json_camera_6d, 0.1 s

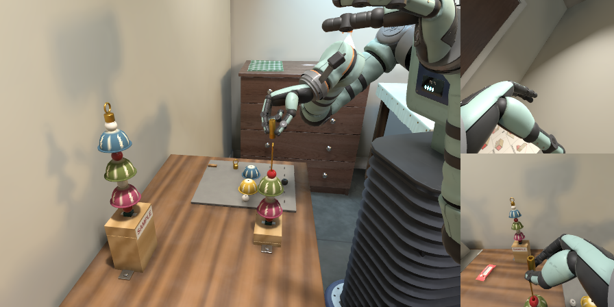R 84 -47 597, -30 90 -32, -91 -17 37, 1, tips 13 30 104, 13 49 105, 6 37 55. L 98 -130 275, -98 -8 18, 19 -11 98, 81, tips 13 10 103, 18 -89 104, 3 -90 105. Base. Camera 483, -1 -89 -45
{"right": {"position": [0.084, -0.047, 0.597], "rotation": [-0.280, -0.399, -0.873, -0.914, -0.169, 0.370], "gripper": 0.001, "thumb": [0.013, 0.030, 0.104], "index": [0.013, 0.049, 0.105], "middle": [0.006, 0.037, 0.055]}, "left": {"position": [0.098, -0.130, 0.275], "rotation": [0.062, -0.990, -0.126, 0.191, -0.112, 0.975], "gripper": 0.081, "thumb": [0.013, 0.010, 0.103], "index": [0.018, -0.089, 0.104], "middle": [0.003, -0.090, 0.105]}, "base": [0.000, 0.000, 0.000]}

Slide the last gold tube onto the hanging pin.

{"right": {"position": [0.083, -0.042, 0.592], "rotation": [-0.277, -0.403, -0.872, -0.914, -0.171, 0.369], "gripper": 0.000, "thumb": [0.014, 0.036, 0.102], "index": [0.014, 0.044, 0.104], "middle": [0.005, 0.037, 0.055]}, "left": {"position": [0.098, -0.131, 0.275], "rotation": [0.063, -0.990, -0.124, 0.192, -0.110, 0.975], "gripper": 0.081, "thumb": [0.013, 0.010, 0.103], "index": [0.018, -0.089, 0.104], "middle": [0.003, -0.089, 0.105]}, "base": [0.000, 0.000, 0.000]}
